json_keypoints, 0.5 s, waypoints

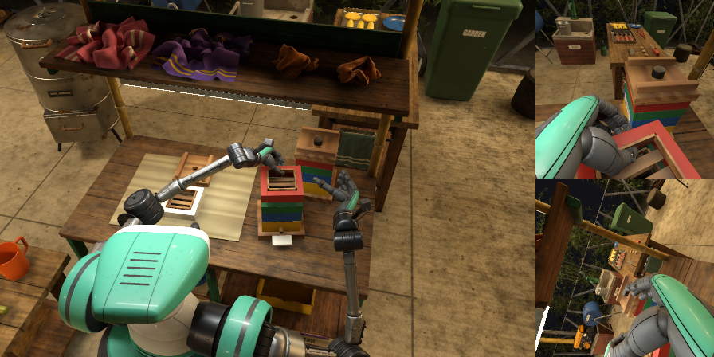R 524 -294 397, 63 77 10, 75 -56 -36, 96, tips 15 -12 123, 21 106 124, 4 106 125, -13 107 122, -28 104 102. L 674 -107 230, 12 -61 -78, -97 -24 4, 20, tips 16 -28 124, 21 -64 125, 4 -63 125, -13 -62 122, -27 -62 109. Base. Camera -303 -376 1264, 65 21 -73, 31 -95 0
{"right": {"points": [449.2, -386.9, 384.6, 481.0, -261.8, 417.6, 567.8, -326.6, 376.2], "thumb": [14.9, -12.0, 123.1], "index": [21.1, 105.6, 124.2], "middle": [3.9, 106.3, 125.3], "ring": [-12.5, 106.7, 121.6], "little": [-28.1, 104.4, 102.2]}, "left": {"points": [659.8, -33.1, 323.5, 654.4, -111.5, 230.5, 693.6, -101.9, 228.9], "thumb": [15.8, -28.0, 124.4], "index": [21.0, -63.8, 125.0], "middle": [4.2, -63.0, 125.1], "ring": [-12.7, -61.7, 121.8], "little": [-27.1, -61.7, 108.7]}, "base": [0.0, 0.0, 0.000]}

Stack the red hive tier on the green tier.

{"right": {"points": [448.9, -386.2, 384.9, 480.6, -261.0, 418.0, 567.5, -325.8, 376.6]}, "left": {"points": [659.7, -31.4, 320.1, 661.7, -108.3, 227.1, 686.8, -102.0, 226.0], "thumb": [16.4, -55.0, 114.4], "index": [20.5, -51.2, 120.7], "middle": [4.8, -54.5, 122.0], "ring": [-12.0, -57.2, 120.4]}, "base": [0.1, 0.2, 0.000]}
